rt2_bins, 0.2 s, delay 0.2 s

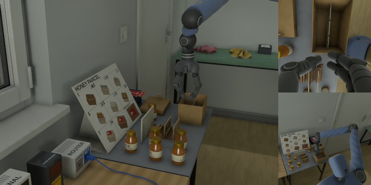R 711 -97 150, -6 -2 -100, -99 -10 6, 13, tips 0 -19 176, 15 17 178, -15 17 178. Base. Camera 348 1289 661, 38 -86 -33, -91 -41 2

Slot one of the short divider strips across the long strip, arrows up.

0 128 164 120 128 128 128 233 128 128 128 128 128 128 128 128 128 128 128 128
